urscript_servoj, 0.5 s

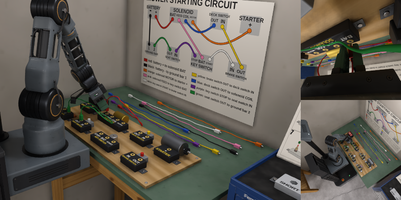R joints -34 9 139 -61 27 108, 391 134 927, 46 -17 -87, 33 94 0, 12. Torso joints 492. Base. Camera -314 -972 1448, 62 70 -35, 76 -65 4
servoj([-0.5934, 0.1647, 2.4230, -1.0722, 0.4644, 1.8887])
rq_move(223)
set_torso([0.492])
set_base([0.000, 0.000, 0.0000])

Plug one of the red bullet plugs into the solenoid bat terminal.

servoj([-0.5925, 0.2116, 2.4284, -1.1715, 0.4408, 1.9979])
rq_move(255)
